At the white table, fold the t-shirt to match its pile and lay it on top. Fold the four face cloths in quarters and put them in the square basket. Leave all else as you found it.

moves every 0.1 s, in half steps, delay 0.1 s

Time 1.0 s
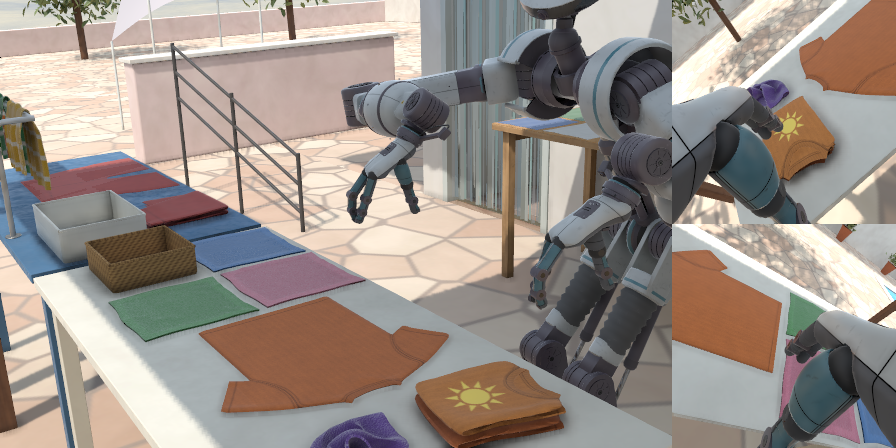C518 R523637701500600501405501468119t521486652i530630654m506630655e515592820 L597638577500600500595500532119t521513652i530370654m506370654e713645611

hold
B505501506
B518503520
B533505538
B545507552
B549509556
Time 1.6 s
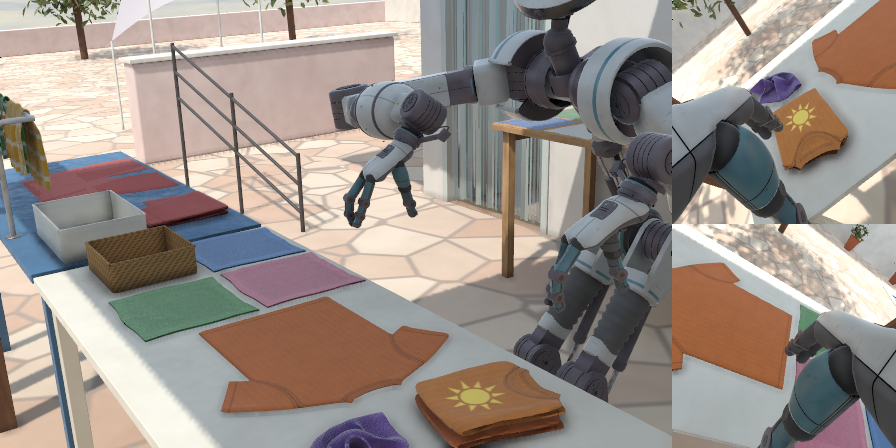C518 R517637677500600501410500457119t521486652i530630654m506630655e498592799 L606637563500600500590500544119t521514652i530370654m506370654e716645611

B545508551
B533506538
B517503520
hold
hold
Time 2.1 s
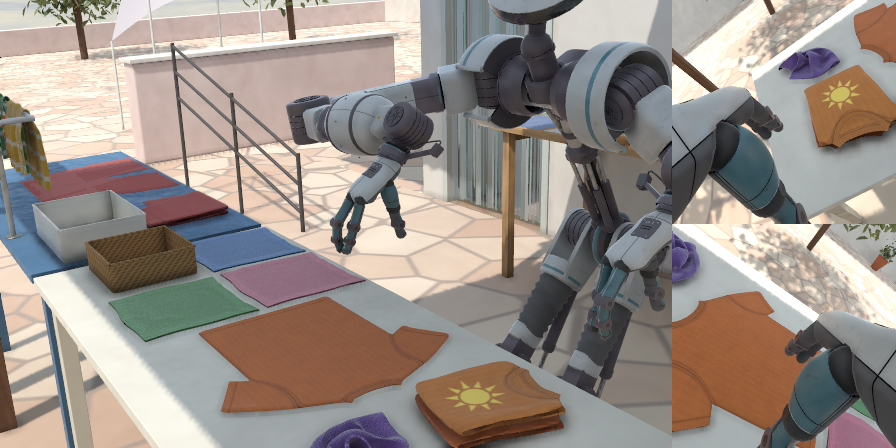C518 R513637656500600502414501448119t521486652i530630654m506630655e480592771 L613638551500600501585499552119t521513652i530370654m506370654e719645610

hold
hold
hold
hold
hold
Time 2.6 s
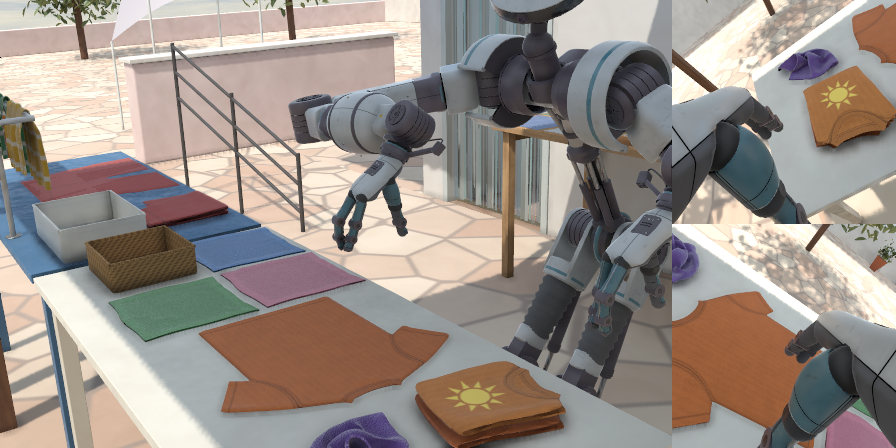C518 R514637657500600501414501448119t521486652i530630654m506630655e481592772 L613638552500600500586500552119t521513652i530370654m506370654e719645610

hold
hold
R493500505500498500500t500501500i500499500m500499500 L485500515t500499500i500501500m500501500
R488502512500496500500t500504501i500496501m500496500 L471502534t500496501i500504501m500504500
R482502518500494500500t500507501i500493501m500493500 L461500547500502500500t500493501i500507501m500508500
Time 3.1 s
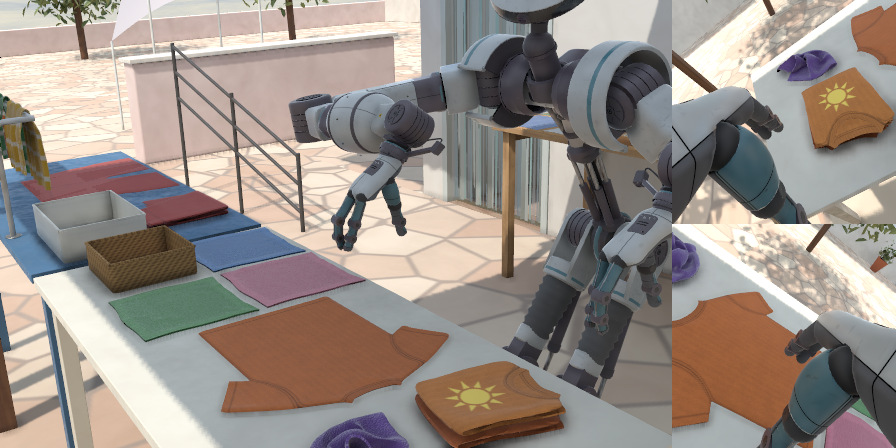C518 R513637658500600501415500447119t521488652i530628654m506629654e481592774 L610638556500600500586500552119t522512652i530372654m506371654e718645609

R481502521500492500500t500509501i500491501m500490500 L456500551t500491501i500509501m500510500
R481502521500492500500t500510500i500491500m500489500 L453502554t500490500i500509500m500510500
R481506521500490500500t500510500i500491500m500489500 L451506555500502500500t500490500i500509500m500510500
R478508520500490500500t500510500i500490500m500490500 L448510557501504502500t500490500i500510500m500510500
R506500489500502500500t500510500i500490500m500490500 L500506496502500499500t499490500i500510500m500511500
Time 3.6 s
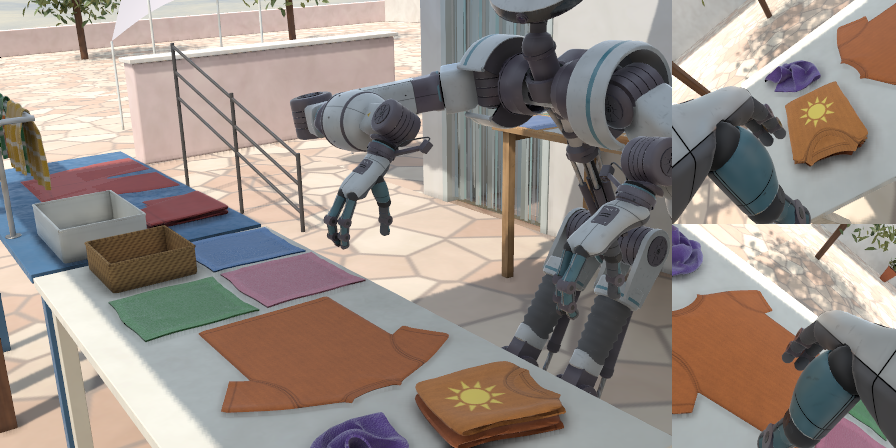C518 R507638665500600501420500440088t522504653i530612655m506612654e481592785 L602638566501600500586500551088t522496653i530388655m506388654e716644607

Rt500511500i500490500m500490500 Lt500489500i500510500m500511500
Rt500511500i500490500m500489500 Lt500489500i500510500m500511500
Rt500511500i500489500m500489500 Lt500490500i500511500m500511500
Rt500510500i500489500m500489500 Lt500490500i500511500m500511500
Rt500509500i500494500m500494500 L502504495t500491500i500506500m500506500e494508502
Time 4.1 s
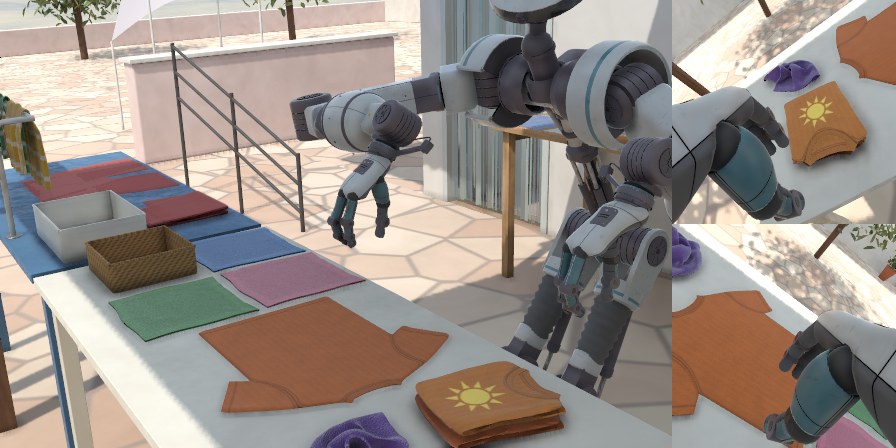C518 R509638663500600501418500442054t522520653i530595655m506595655e481593782 L601638566501600500586499551054t521480653i530405655m506406654e716644607

Rt500507500i500495500m500495500 Lt500492500i500505500m500505500e485518506
Rt500502500i500496500m500496500 Lt500498500i500504500m500504500e479526507
Rt500502500 Lt500502500i500502500m499500500e477526507
Rt500502499i500496499 Lt500498499i500504499m500501499
Rt500503499 Lt500496499
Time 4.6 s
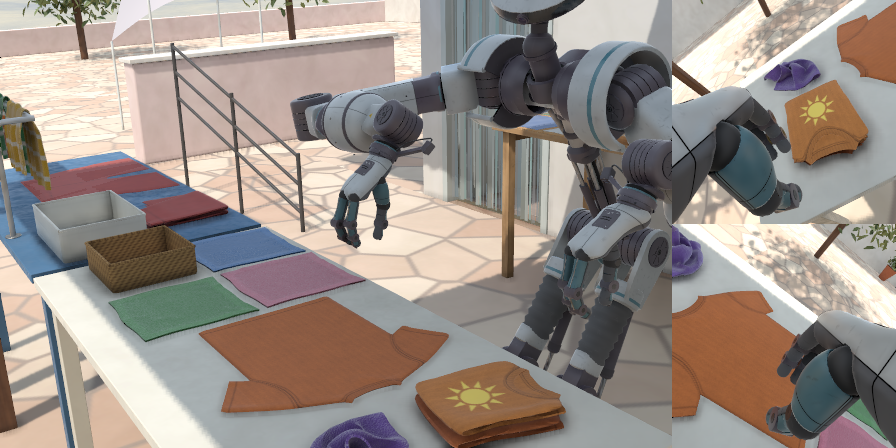C518 R509638662500600501418500442041t522527653i530588655m506589654e481593781 L602638566501600500586499551043t521475653i530411655m505410654e712649608

Rt500503500m500499500 Lm500502500
R501500497
R498500501t500499501i500502501 L496502500t500497500i500502500m500502500
R493504505500498500500 L482504503t500501501i500498501m500500501
R489506511500494500500m500501500 L467508505
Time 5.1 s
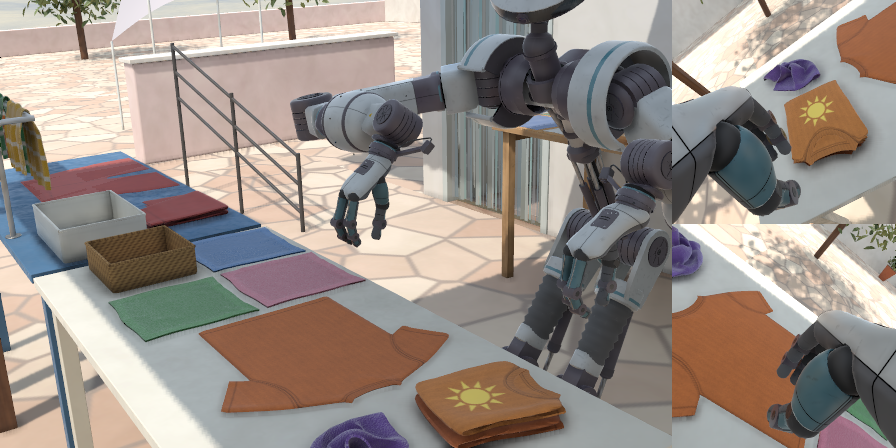C518 R508638663500600501419500442039t522528653i530588655m506588654e481593782 L600639566501600500586499551037t521470653i530414654m506412654e711648607

R486510512500492500500 L459512506500502500500m500499500
R483510516500492500500 L455514506
R483512516497492499500 L450516510499502503500
R483512516497490499500 L447518513499504503500
R482516518500490500500 L447518518
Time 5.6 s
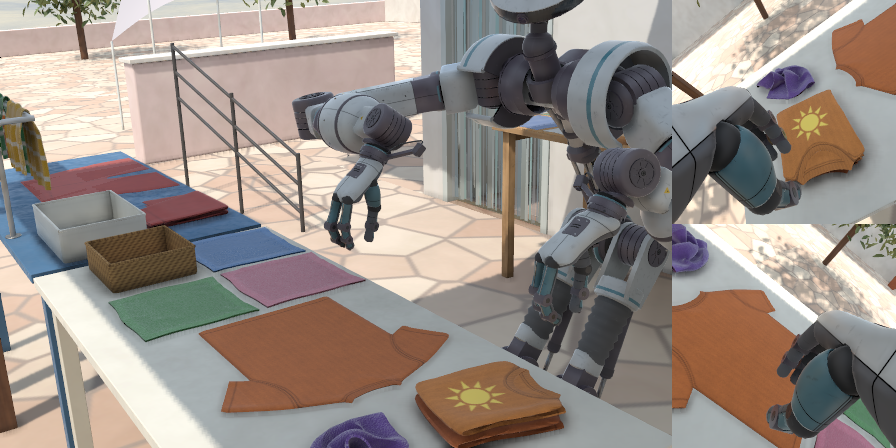C518 R504641667500600501424500435040t521528654i530588655m506589654e483594792 L586643569501600500587499549040t521472653i530412655m506412654e705647602

R480518519500490500500 L448518520501502502500
R482518518500488500500 L450522525501504502500
R482518518498488501500 L452522531
R481520517498488501500e509496537 L453524539498504501500
R482522518500486500500 L453524543
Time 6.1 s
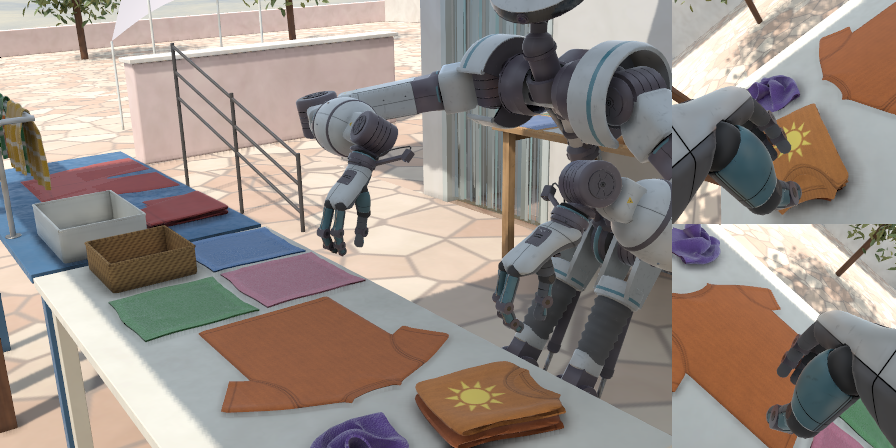C518 R499646671499600500431500428040t521528654i530588655m506589654e485594802 L574649576500600500588500547040t521472653i530412655m506412654e697648598

R482522518499486498500 L453526548501504502500
R482524518499488498500 L454528550501504502500
R481524517500488500500 L453528552501504502500e459530511
R483526516500486500500 L451528555500504500500e455532512
R483526516500486500500 L455528558500506500500e455530512
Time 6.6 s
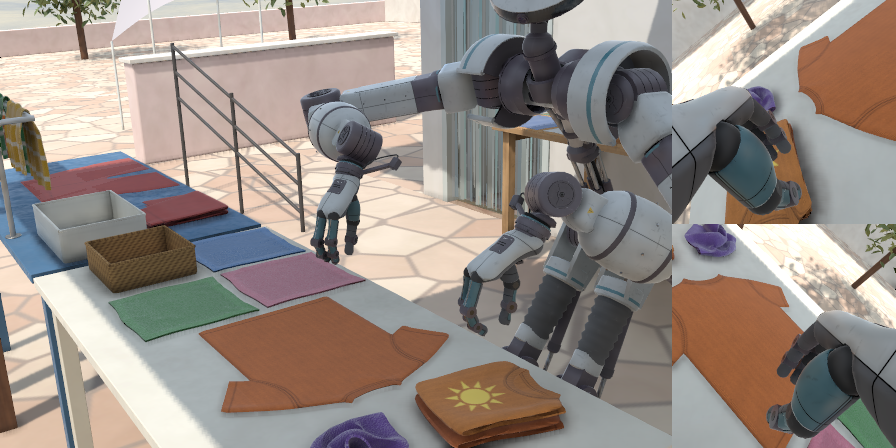C518 R494653677500600501442501418040t521528654i530588655m506589654e488595811 L559657591500600500590500543040t521472653i530412655m506412654e686655599

R482526518498486501500 L456528560
R484528518498486501500 L457528559501504502500
R484528518500486500500 L461526557500506500500
R483530516500486500500 L464528558500506500500
R481528517500486500500 L466526558501506502500
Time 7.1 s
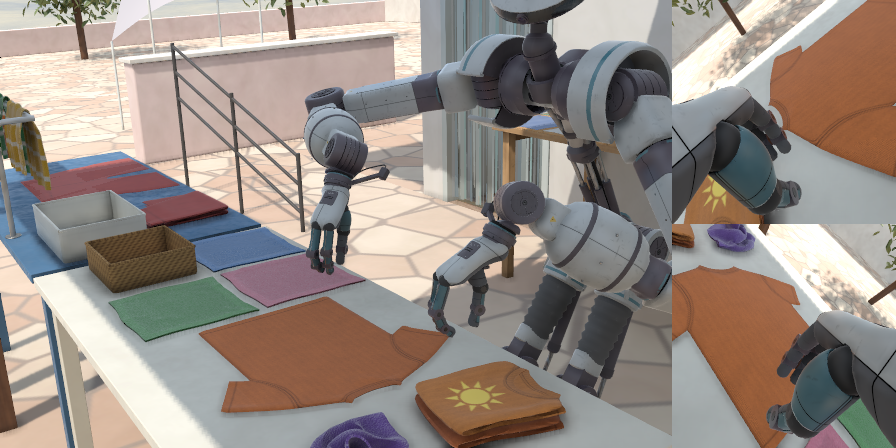C518 R489661681499600501454500411040t521528654i530588655m506589654e491596818 L548665607500600500592500539040t521472653i530412655m506412654e674663604

R484528518499486498500 L471524560501506502500
R485526517499486498500 L475522560500506500500
R485528517500486500500 L479522559500506500500
R486528514500486500500e505494513 L480522556500506500500
R488528512500488500500 L483522553500506500500
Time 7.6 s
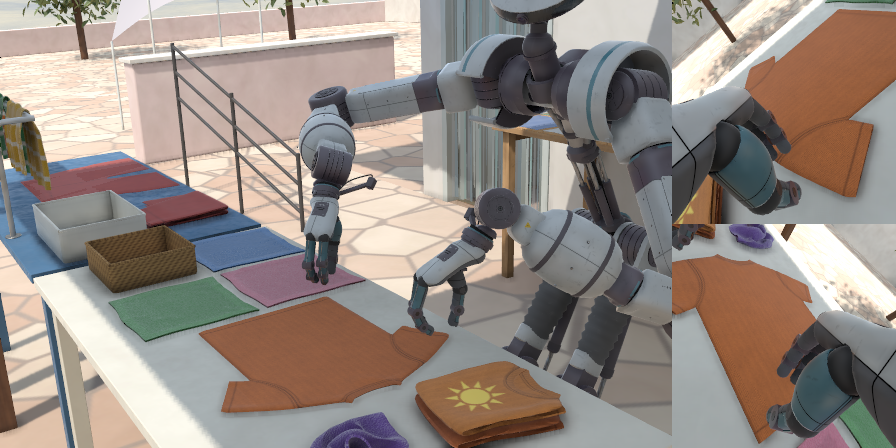C518 R485669685500600500466500406040t521528654i530588655m506589654e493596823 L542671623500600499594500534040t521472653i530412655m506412654e667669610

R488526512500488500500 L485520547
R490530513500490500500 L490522543502504499500
R490526508498490501500 L493520540
R493526505500492500500 L497520534501504502500
R495524504500494500500 L501518528
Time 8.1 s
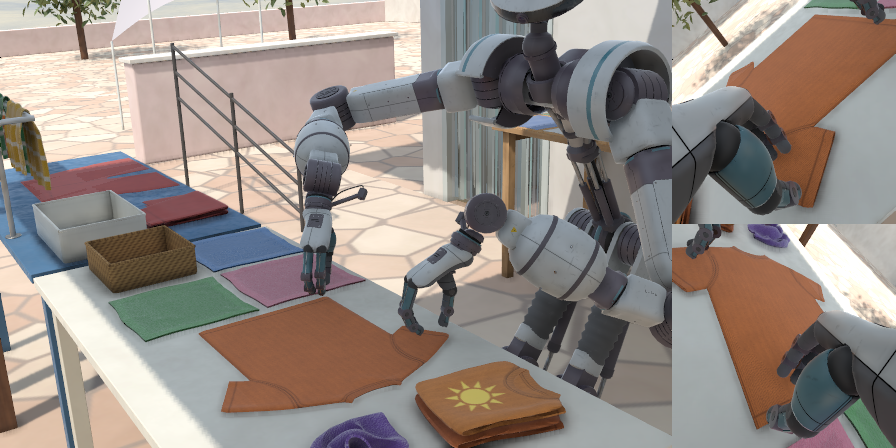C518 R483676688500600500475500403040t521528654i530588655m506589654e494596825 L540677634500600500595500530040t521472653i530412655m506412654e665673616

R499514503 L502510516
L500502506
hold
R500502500
hold
hold
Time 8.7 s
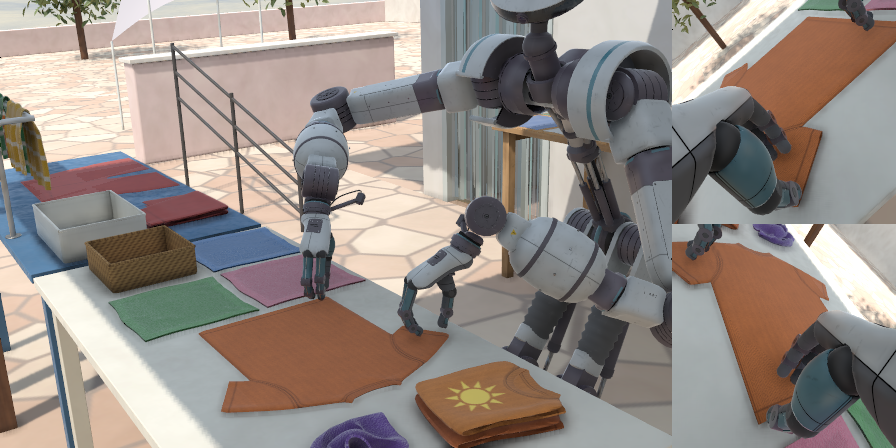C518 R483677688500600500476500403040t521528654i530588655m506589654e494597825 L540678635500600500595500530040t521472653i530412655m506412654e665674617

R502500499 L499502498
R503504497 L501504497
R506506493 L505506496
R506508493 L505510496
R507510495 L505512496
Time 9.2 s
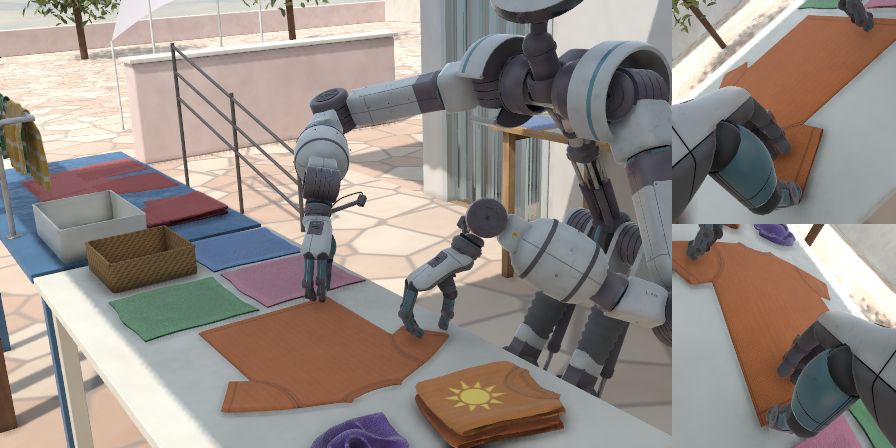C518 R484679687500600500476500403040t521528654i530588655m506589654e494598824 L541679634500600500595500530040t521472653i530412655m506412654e667674617

R505512496 L503512497
R503512497 L501510497
R500512500 L499510498
R500510500 L500512500
R500510500 L500512500
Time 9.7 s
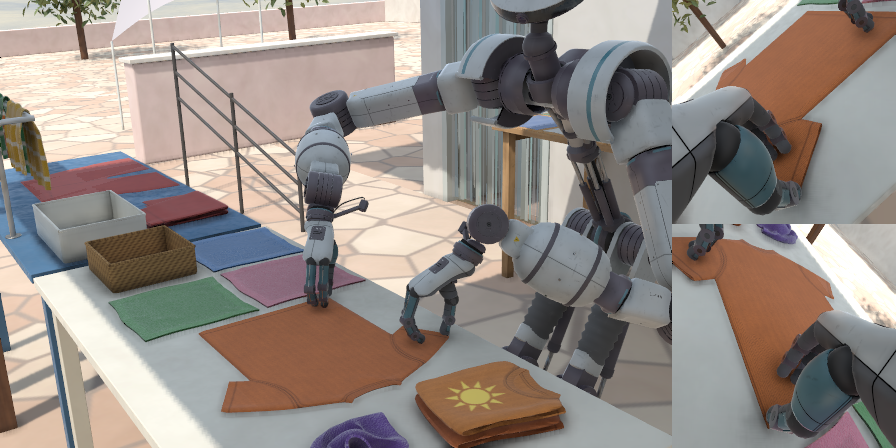C518 R484682687500600500476500403040t521528654i530588655m506589654e494600823 L541681634499600500595500530040t521472653i530412655m506412654e668674617

hold
R499504498
Li500500499
hold
Li501500500
Ri500500499
R500504500 L500508500m500500501
L500506500
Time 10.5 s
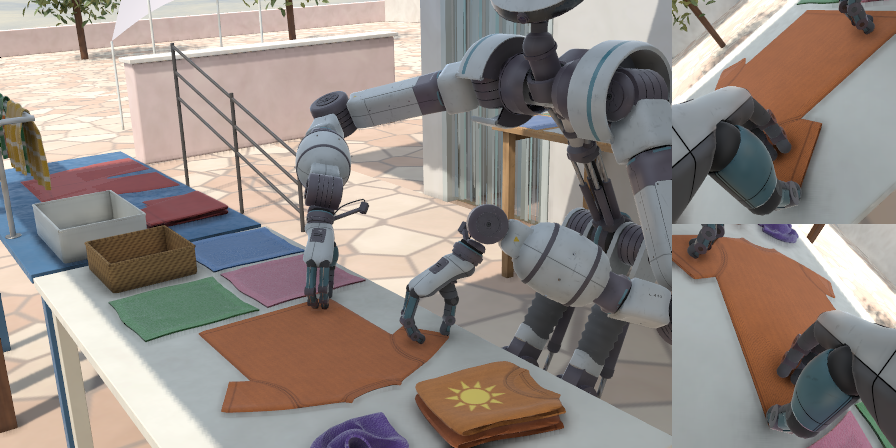C518 R485683687500600500476500403040t521528653i530588654m506589654e494600823 L541681634500600500595500530040t521472653i530412655m506412655e668674617

R498504501
hold
Ri500500501
R499504498 Li499500500
Lm501500500
Rt500503500i500498500m500497500 Lt500497500i500503500m500504500
R498504496t500506500i500495500m500495500 L497506499t500495500i500505500m500506500
R498504494i500494500m500495500 L495506498i500505500
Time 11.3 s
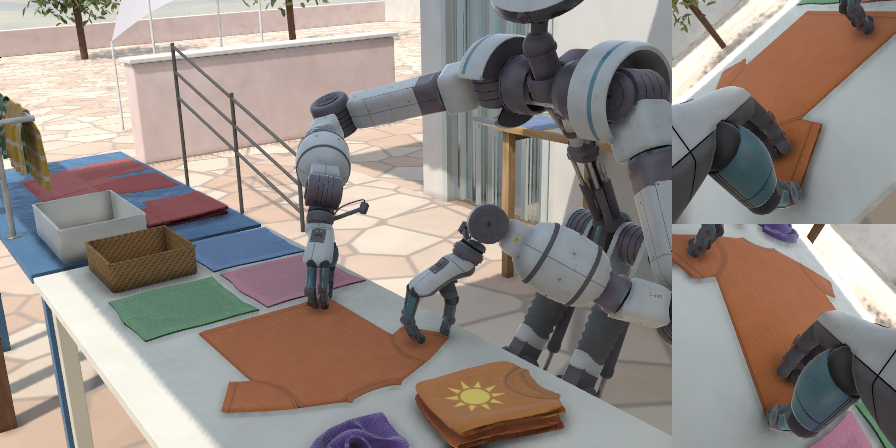C518 R484683686500600500476500403036t521530654i530586655m506586654e494601822 L541681634500600500595500530036t521471653i530414655m506415655e668674617

R498504494t500506500i500494500m500495500 L492506497t500495500i500505500m500506500
R498504494t500505500i500494500m500495500 L492506497t500495500i500505500m500506500
R498504494t500505500i500493500m500495500 L492506497t500495500i500505500m500506500
R498506494t500505500i500493500m500495500 Lt500495500i500505500m500506500
R498506494t500505500i500493500m500495500e494496492 L495506498t500495500i500505500m500506500
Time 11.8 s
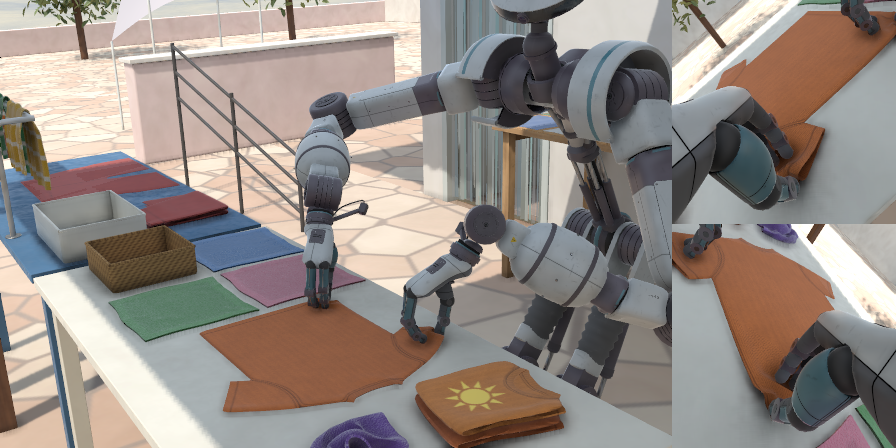C518 R484683684500600500476500403018t521538654i530576655m506577655e493601821 L539681633500600500595500530020t521464654i530423655m506425655e666674617

R498506494t500506499i500492499m500495500 L493506499t500494500i500505500m500506500
R498506494t500506499i500492499m500495500 L492506497t500494500i500506500m500506500
R498504494t500505500i500493500m500495500 L493508499t500494500i500506500m500506500
R498504494i500494500m500495500 L493508499t500494500i500506500m500506500
R498504494t500504500i500493499m500495500 L495508498t501493499i500506499m500506499
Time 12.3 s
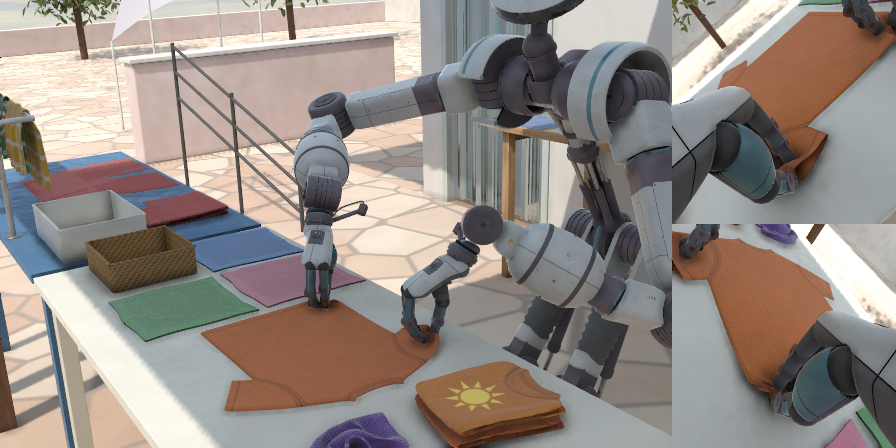C518 R484683683500600500476500403003t522545653i530567655m506570655e492600819 L538681633500600500595500530006t521458654i530431655m506433655e665674617

Rt500505500i500493499m500495500 Lt501493499i500506499m500506499
Rt500506500m500495500 Lt501493500i500505500m500505500
Rt500502499m500494499 Li500505500
Rt500504499i500498499m500497499 Lt501495499i500504499m500502499
Rt501515495i499490496m500496497 Lt502479492i499515494m501508496
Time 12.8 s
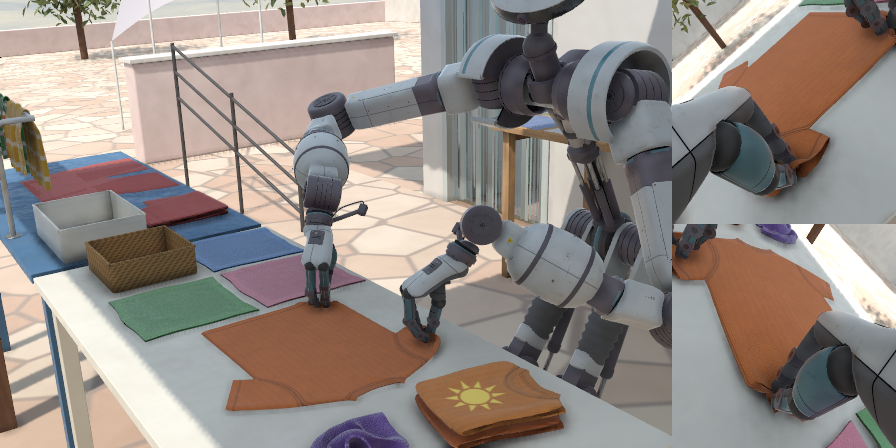C518 R484683683500600500476500403000t521546654i530563655m506564655e492600819 L537681632499600500595500530000t521454654i530436655m506438655e665674617

Rt503529490i499482493m501492496 Lt504466486i498523490m501512494
Rt505538483i499476489m501489494 L500508500t505459482i498526488m501513493
hold
hold
Ri498475488m500492496
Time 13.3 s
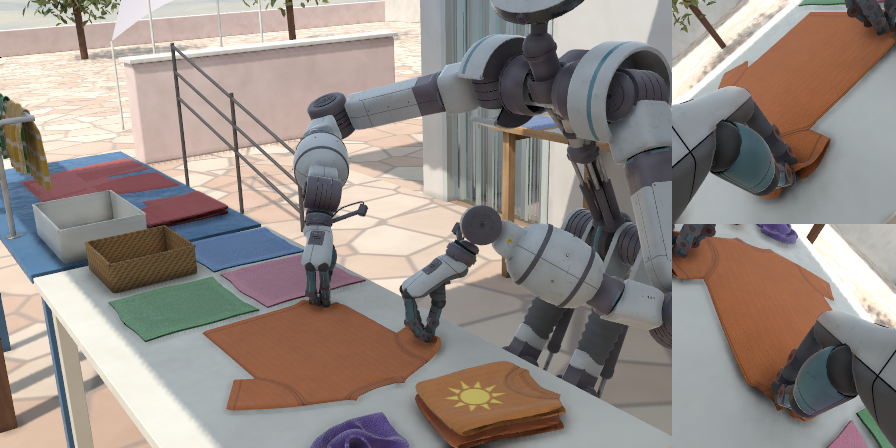C518 R484683683500600500476500403000t519553653i529561655m506560652e492601819 L537681633500600500595500530000t520453654i530437655m504441654e664675617

hold
L499504498499500498500
R497498499504506498500 L497496497500498496500
R498492496506512498500 L493486494502496495500t506461482
R498490496508514499500 L491476493502496495500
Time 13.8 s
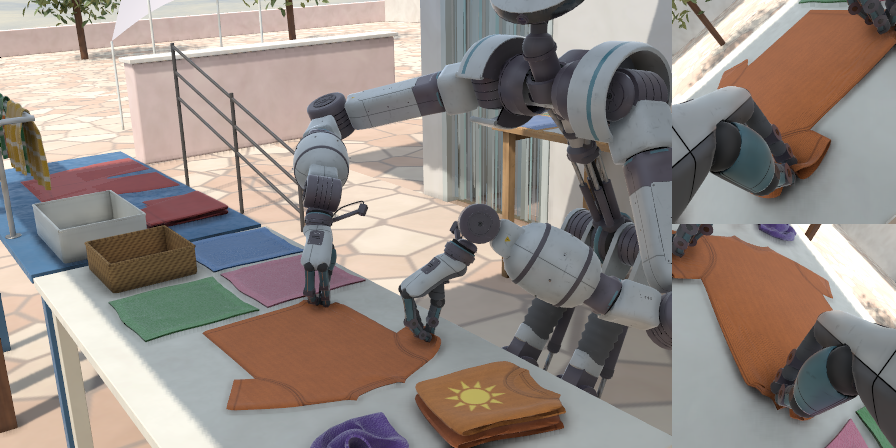C518 R483682682501600502472502404000t519553652i530561654m505559652e492601818 L537680632502600501595498532000t520453654i530437655m504441654e661675617

R499488498508516499500 L491472493501496493500
R499488498507518497500 L488470492502494490500
R497490497509518496500 L484470492504494490500
R494490496511520495500 L480470489504494490500
R493490494511522495500 L477472486504494490500
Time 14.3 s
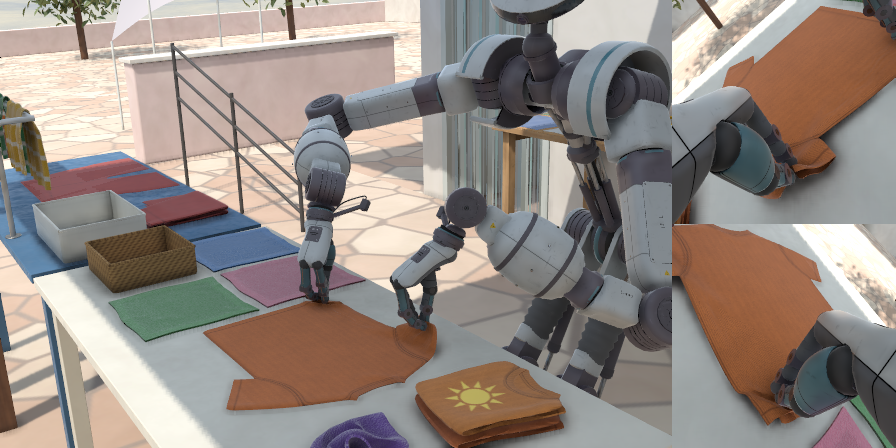C518 R483679682505599510456511411000t519553652i530561654m505559652e490600813 L533672630510599504593489536000t520452654i530438655m504441654e648673614

R493492494510522494500t502498501i499502500m501505502 L474472485504494490500
R491492495510522494500i499503500 L474472485504492488500
R490492496510522494500t502500500 L472474484504492488500
R490494496510522494500t503514495i499491496m500498499e490490470 L472476484504494490500e444476486
R489494494510522494500t503516494i500488495m500496498 L473480483504494490500e455466471
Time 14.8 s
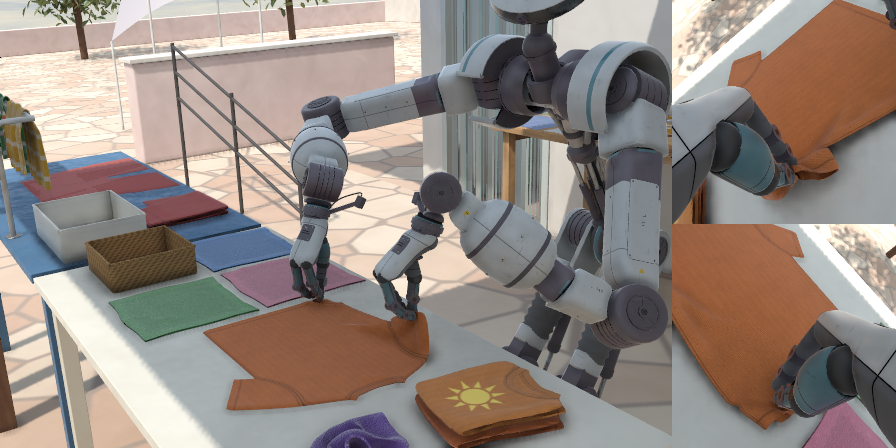C518 R480676681515597518438523425000t520553653i529565655m506563654e487600806 L526664625521597510588477542000t520452654i530438655m504441654e632669612

R489494494510522492500t503513495i500491496 L473482483504494490500e462456460
R491496495510522492500t502507498i500495498m500499500 L473486483506494489500e465454458
R490496496510522492500t501500500i500499500m500500501 L473486483506492489500e468454459
R490498496508520492500 L474488485505494491500e471456462
R490498496508518492500t501500500i500499500m500501500 L476490484505494491500e475458467
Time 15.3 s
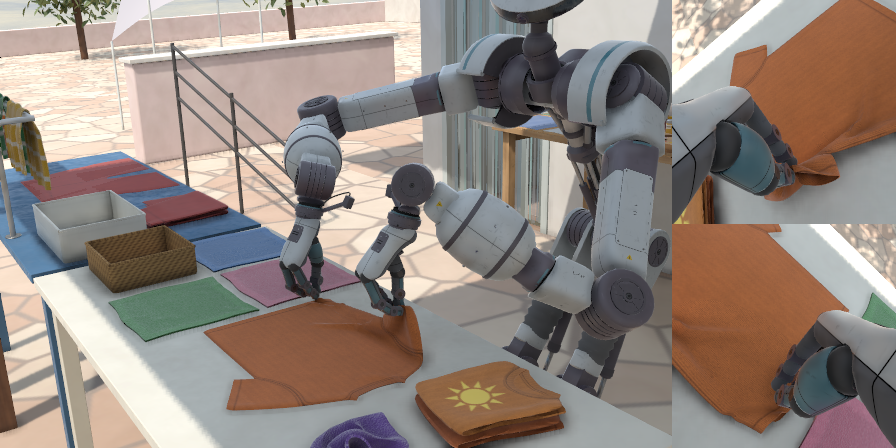C518 R478675680526594521427533440000t520552653i531565655m506563654e485599799 L520660622529594516583467545000t520452654i530438655m504441654e622656601

R490496496506518493500t501500499 L479492485506494493500e478464474
R491496495504516494500m500500499 L479494487506496493500e480472482
R494500496504512494500t501502499i500498499 L483496490504496494500e481476486
R494500496504510494500 L485496491502496495500e486480488
Le494490492
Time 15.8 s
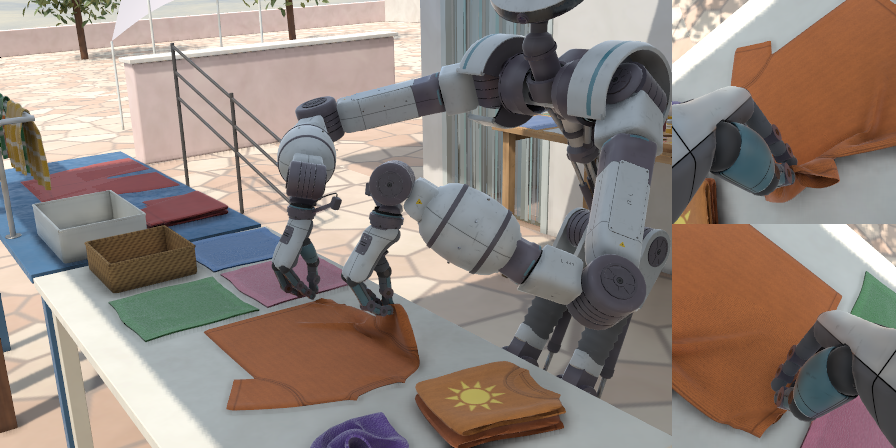C518 R476675679534591521422541452000t520551652i531565655m506563654e484599795 L515658619535591521578459547000t520452654i530438655m504441654e617648596

hold
hold
hold
hold
hold
R507494497496500506500 Le503492492
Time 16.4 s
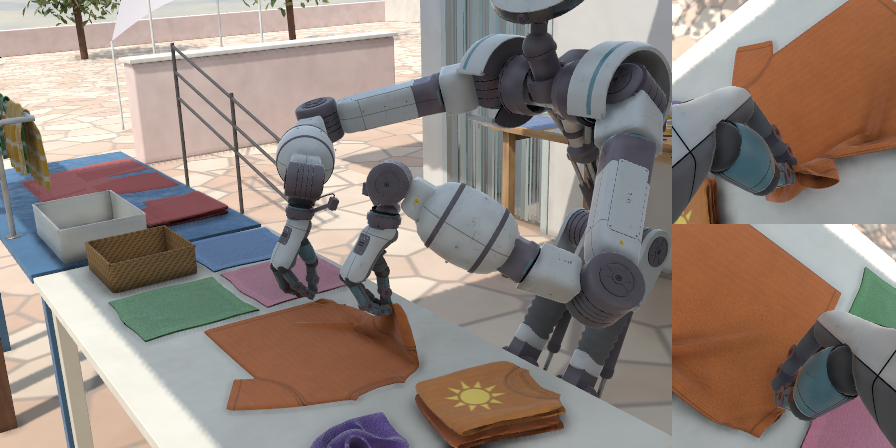C518 R476675679535591522422541453000t520551652i531565655m506563654e484599795 L515658618535591521578459547000t520452654i530438655m504441654e616648595

R516488496492500512500t501498500i500503500m500504501 L500498500e505486487
R524484494490500517500t501486502i501515502m500514502 L502496499e506482484
R527484493489500520500t500476501i500520501m500519501 L503496501e506482484
R528484490487500521500t500477500i499522500m500520500 L502496499e506484482
R530486488488500522500i499513499m500514500 Le506482482
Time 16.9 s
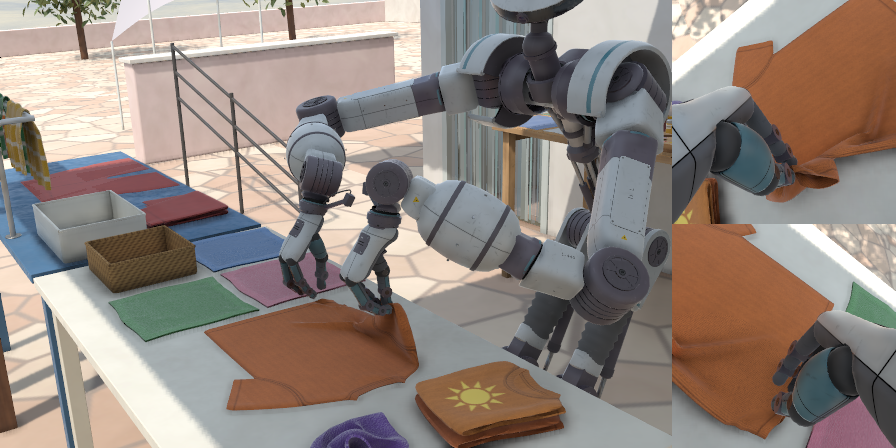C518 R481671677521597514417525450026t521534654i531581656m506580655e485599799 L515658619535591521578459548000t520452654i530438655m504441654e618644591

R533490486486500523500t501495500m500508500 L502498499e506482484
R537492485485500526500 L502494499e505482485
R540498486483500527500i499500499 L501496502e505482485
R542500482483500527500 L501496502e505480485
R544504482483500527500 L502496499e505480485
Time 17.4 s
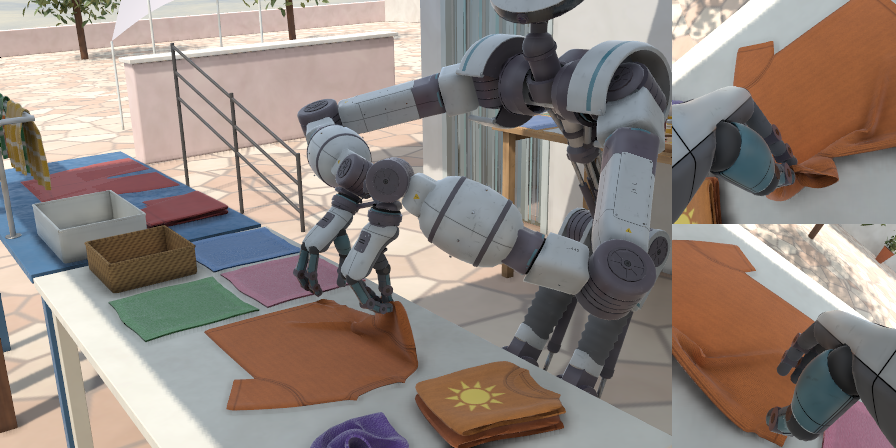C518 R490669672495600497415495448045t521525653i530590654m506591655e486603799 L515656618535591521578460548000t520452654i530438655m504441654e619638587

R546506481484500528500 L502496499e505482485
R545508479484500528500 L500494500e505482485
R542508476484500528500 Le505480485
R539510475483500527500 L501498502e505480487
R534512473485500526500 L500494500e504482488
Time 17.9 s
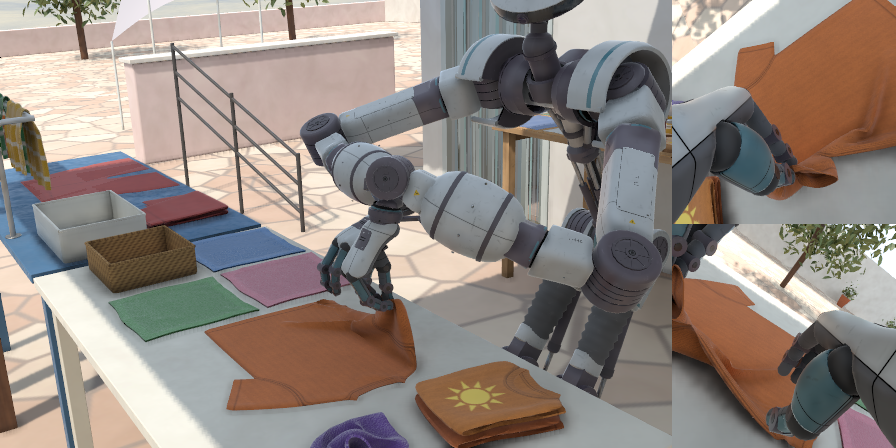C518 R500670666472595483419467451045t521525653i529591654m506591655e488615791 L516656619535591521578459548000t520452654i530438655m504441654e620633583

R529514471485500526500 Le503488492
R527520471487500525500 L502496499
R523524473488500522500 L502494499
R522530474489500520500
R519530477490500517500e514536466 L500496500e501492493
